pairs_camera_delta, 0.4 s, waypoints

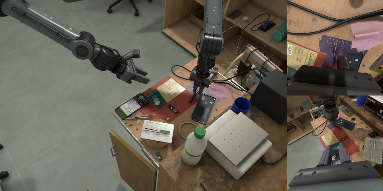R 4 -74 990, 69 27 67, 27 77 -58, 26. L 260 -26 1172, 1 59 81, 82 46 -35, 17. Camera 1696, -1 -60 -80

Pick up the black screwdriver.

R: position x=+0 y=+0 z=+0 | L: position x=+0 y=+3 z=+3 rotation rx=-0.1 ry=-0.3 rz=-0.4 grip=-6
